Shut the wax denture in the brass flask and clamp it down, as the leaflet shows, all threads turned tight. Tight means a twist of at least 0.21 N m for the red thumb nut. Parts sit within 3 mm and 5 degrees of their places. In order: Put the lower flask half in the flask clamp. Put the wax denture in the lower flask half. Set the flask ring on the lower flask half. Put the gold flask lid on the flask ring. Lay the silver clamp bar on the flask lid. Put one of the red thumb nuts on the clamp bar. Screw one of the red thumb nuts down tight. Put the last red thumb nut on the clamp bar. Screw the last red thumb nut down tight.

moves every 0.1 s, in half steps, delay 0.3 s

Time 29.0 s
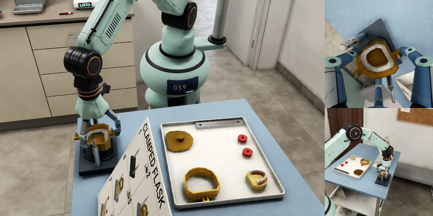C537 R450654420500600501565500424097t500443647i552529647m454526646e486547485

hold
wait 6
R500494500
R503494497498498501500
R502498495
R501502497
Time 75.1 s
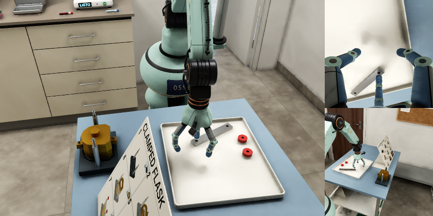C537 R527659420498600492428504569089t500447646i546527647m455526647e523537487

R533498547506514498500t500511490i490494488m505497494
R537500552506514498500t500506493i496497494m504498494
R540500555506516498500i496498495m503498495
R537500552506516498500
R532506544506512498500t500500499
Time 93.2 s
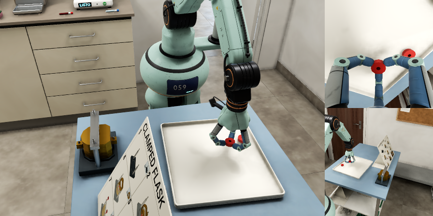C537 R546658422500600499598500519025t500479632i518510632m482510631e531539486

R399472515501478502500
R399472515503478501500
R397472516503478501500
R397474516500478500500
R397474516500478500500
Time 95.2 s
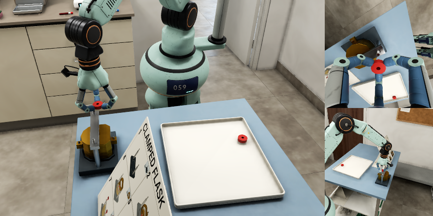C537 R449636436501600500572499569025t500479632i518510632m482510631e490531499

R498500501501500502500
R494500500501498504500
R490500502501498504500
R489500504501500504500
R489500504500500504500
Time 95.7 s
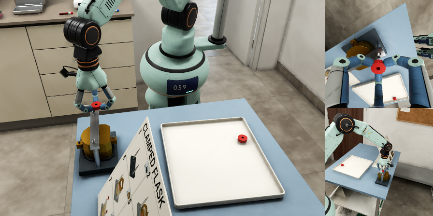C537 R448636436500600500572500569025t500479632i518509631m482510631e490531499

R491500504500500504500
R493502503501500504500
R496506501
R498510501
R500510500
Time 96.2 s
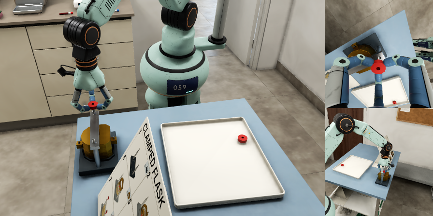C537 R445636437496600501572502570025t500479632i518509631m482510631e490531499

R500510500
R500510500
R500512500
R500512500
R500512500
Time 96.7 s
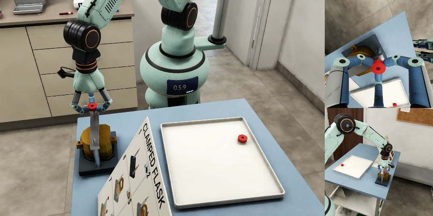C537 R445639437496600501572502570025t500479632i517509631m481510631e489532498

R500512500
R500510500
R498508501
R498508501
R500500500
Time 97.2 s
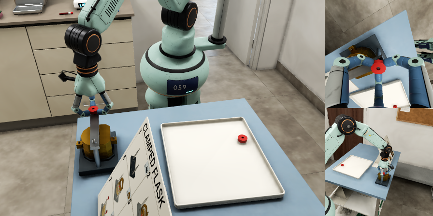C537 R445641437496600501572502570025t500479631i518510631m482510631e489533497

hold
hold
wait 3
R500502500500546500500
R500502500500592500500t500505497i492496495m509495495
R500502500500608500500
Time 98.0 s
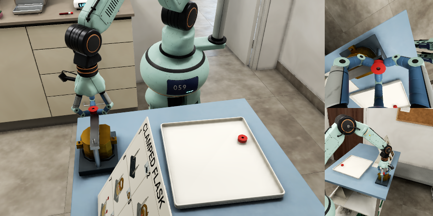C537 R445641437496600501572502570025t500479631i518510631m482510631e489533497

R500502500501612502500
R500502500501612502500
R500502500500612500500
R500502500500612500500
R500502500502612499500
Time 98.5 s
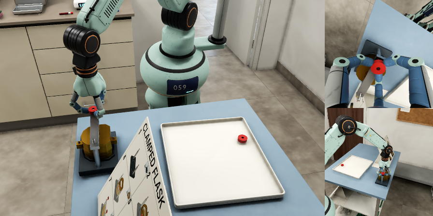C537 R445641437498600503600503491025t500479631i518509631m482510631e488534496

R500502500500612500500
R500502500500610500500t500505498i492496496m508495496
R502502499500612500500
R500502500500612500500
R500502500500612500500
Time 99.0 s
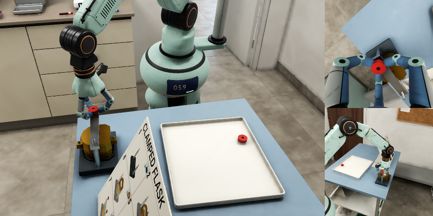C537 R446642437502600503542502409025t500479631i518509631m482510631e486535496

R499502498500612500500
R499502498500612500500
R500502500501610502500
R500502500501610502500
R499502498500612500500
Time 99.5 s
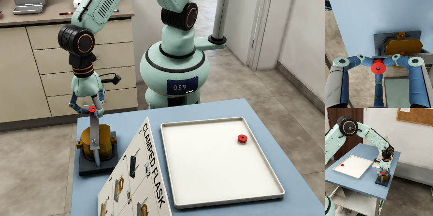C537 R445642436504600500442502418025t500479632i518509631m482510631e486534497

R499502498498612501500
R500502500499612503500
R500502500501610502500
R499502498500612500500
R499502498500612500500
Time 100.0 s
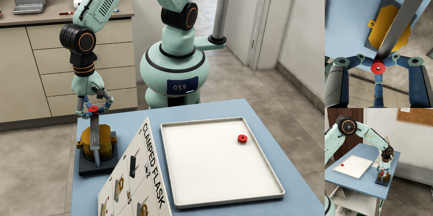C537 R445642436502600496400502508025t500479632i518509631m482510631e487533498

R500502500501612502500
R500502500501610502500
R500502500499610503500
R500502500501612502500
R500502500501604502500
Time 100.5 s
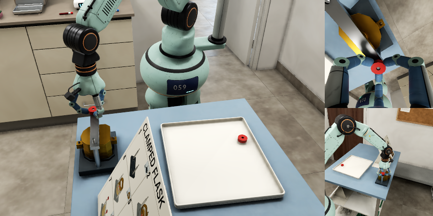C537 R445642437498600497467502594025t500479632i518509631m482510631e488532498

R499502498500566500500
hold
R497502499500504500500m507494496
hold
hold
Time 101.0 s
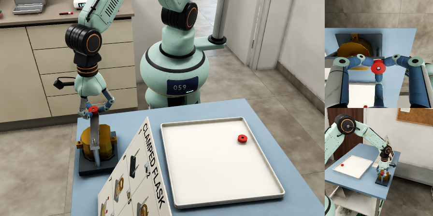C537 R445642437496600499536502593025t500479631i518509631m482510631e488533498

R500500500500500500500
hold
hold
hold
R497502499500496500500i493497497m506495497
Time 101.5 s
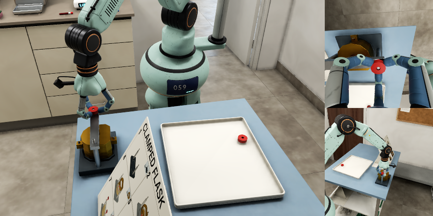C537 R445642437496600499537502593025t500479632i518509631m482510631e489533498

R497502499500494500500t500502499i497499499m503498499
R497502499501492502500t500499500i501500500m500501500
R500502500501484502500t500497500i503501500m498501500
R500502500500446500500t500496500i504501500m497502500
R498502501499404498500i503501500
R498500501499384498500
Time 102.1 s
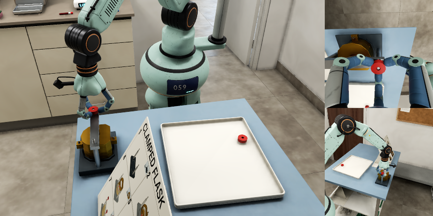C537 R445642437496600499530502595028t500477632i519510632m480510631e489533498

R498498501500382500500t500499500i501501500
R498498501500380500500i501501500
R497500499499382498500t500499501i501501501m500501501
R499500498501382497500i501501501
R499500498500380500500
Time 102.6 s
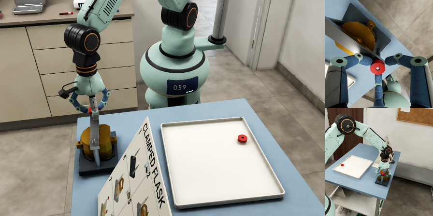C537 R444642437498600496435502576035t500474632i522512632m478512632e488532498

R499500498499380498500
R500500500499382498500i500501500m499500500
R499500498499382498500
R499498498500382500500
R501500497500382500500
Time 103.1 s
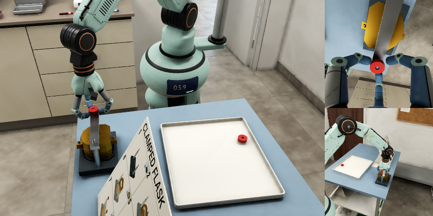C537 R444642436503600497403502474036t500473633i523513633m477513632e486534498

R502500499500382500500
R502500499499382498500
R502500499501382497500
R502500499502382499500
R502500499500380500500
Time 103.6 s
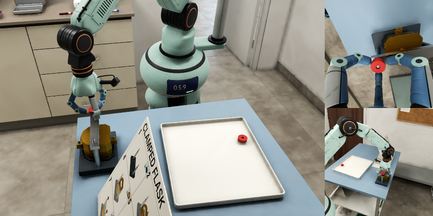C537 R445641436504600501480502402037t500473633i523513633m477513633e486535496

R502498499500380500500
R503498501500382500500
R503500501499384498500
R501500502499382498500
R501500502500382500500
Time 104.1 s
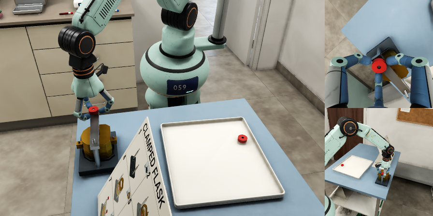C537 R445641436500600504579502439037t500473633i523513633m477513633e487535496

R501500502500382500500
R501500502500382500500
R501500502500390500500
R501498502500430500500
hold
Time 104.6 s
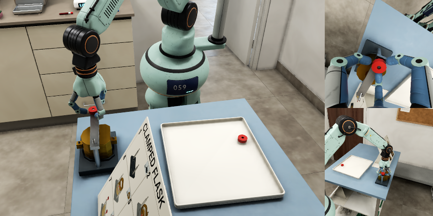C537 R445641437497600503594502534037t500473633i523513633m477513633e488534497

hold
hold
R500502500500506500500t500505500i496497500m504498500
R500500500500518500500
R500500500500558500500t500505500i496497500m504498500
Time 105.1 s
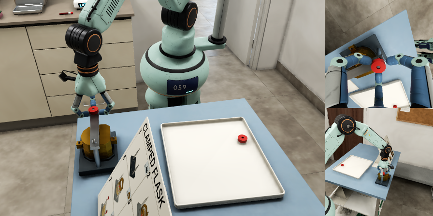C537 R445641437496600501572502570037t500473633i523513633m477513633e489533497

R500500500500598500500t500499500i495498500m504498500
R499500498500616500500i499500500m504498500
R501500497500618500500t500500499i498500499m501499499
R499500496500618500500t500504497i495497496m504496496
R497500497501618502500t500507496i491495494m508494494
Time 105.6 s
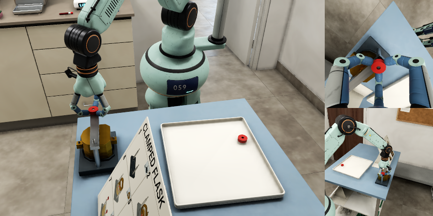C537 R445641437497600503597502524028t500477633i519510633m481511633e488534496

R497500499501618502500t500508496i490495494m509494494
R497498499500620500500m507494495
R496498500500618500500
R497498499500618500500t500506497
R497498499501618502500
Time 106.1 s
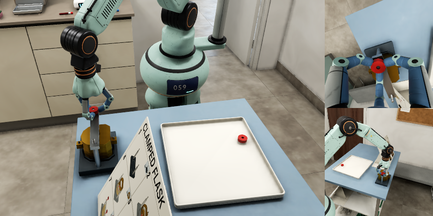C537 R446641436501600504564502424025t500478632i517510632m484511631e487535496

R496498501501618502500
R496498501498618501500
R496498501498618501500
R498498501501618502500
R499498503501618502500
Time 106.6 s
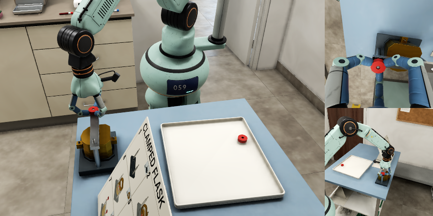C537 R445642436504600500450502413025t500478632i517510632m484511631e486535497

R499498503498618501500
R499498503498620501500
R499498503501618502500
R501498502501616502500
R501498502500618500500
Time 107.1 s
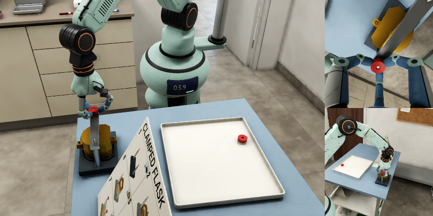C537 R445642436502600496400502496024t500478632i517510632m484511631e487533498

R501498502500618500500
R502498499501618502500t500507496i493495495
R502498499501618502500
R502498499501620502500
R502498499501612502500
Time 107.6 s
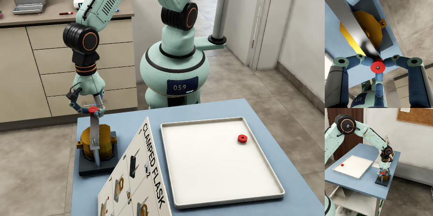C537 R445642437498600496452502588024t500478632i516510632m483511632e488532498

R500498500500570500500
R500498500500526500500
Rt500505497i494495496m506495496
Rt500505498i495496497m505496497
Ri496496498
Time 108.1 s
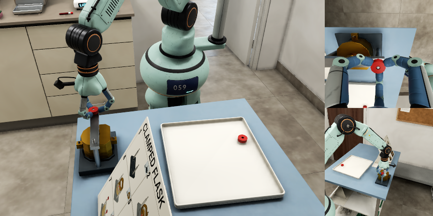C537 R445642437496600499536502593025t500478632i516510632m483511632e489532498

Ri496496497
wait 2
R497498499
hold
Rt500505497i495495496
R500498500i494495496m507495496
Rt500503498i497497498m503497498
R498498501500498500500t500500501i500500501m500500501
R498498501500494500500t500498500i502501500m498501500
R500498500500492500500t500496500i504502500m497502500
R500500500500466500500
R498500501499422498500t500499500
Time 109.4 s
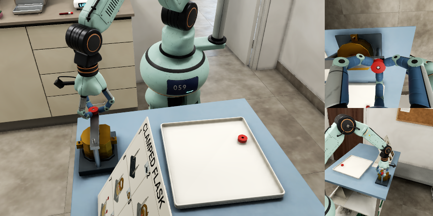C537 R445641437496600499534502594028t500477633i518511633m482512633e489532498

R498500501499392498500i502501500m498500500
R498500501500384500500
R500500500500382500500
R500500500499380498500i501500500
R497500499499382498500
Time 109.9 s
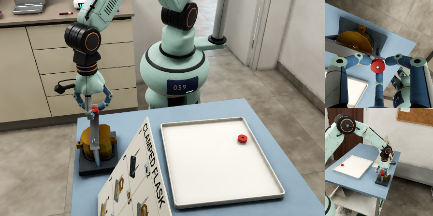C537 R445641437497600497474502597034t500474632i521513633m479513633e488532499

R497500499500382500500
R499500498500382500500
R499500498501382497500
R499502498501382497500
R499500498499384498500
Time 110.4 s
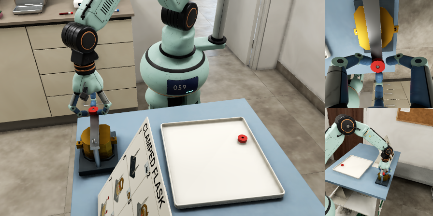C537 R445641437501600496402502518035t500474632i522513633m478513633e487533498

R501500497500384500500
R502500499500380500500
R502500499499382498500
R502500499499382498500
R502500499500380500500
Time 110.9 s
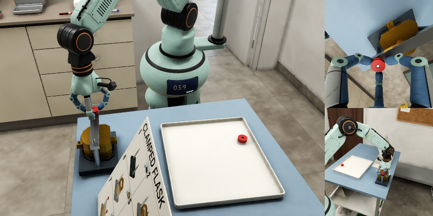C537 R445641436504600500440502420035t500474633i522513633m478513633e486535497

R502500499500380500500
R502500499502382499500
R503500501502382499500
R503500501499384498500
R501500502499382498500
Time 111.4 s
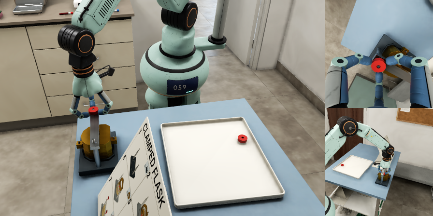C537 R445641436502600504556502417035t500474633i522513633m478513633e486535496

R501500502500382500500
R501500502500382500500
R501500502499382498500
R499500503499380498500
R498498501500408500500
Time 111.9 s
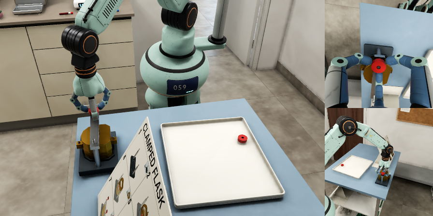C537 R445641437498600504600502501035t500474633i522513633m478513633e488534496

R500498500500458500500
hold
hold
R500500500500500500500
hold
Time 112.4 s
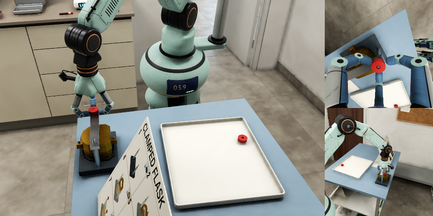C537 R445641437496600501572502569035t500474633i522513633m478513633e489533497

R500500500500504500500t500505500i495497500m504497500
R500500500500510500500
R500500500500536500500t500504500m504497500
R500502500501578502500t500498500i500500499m505497500
R502502499501608502500t500500499i496499498m503498498
R501500497501618502500t500504497i493497496m506496496
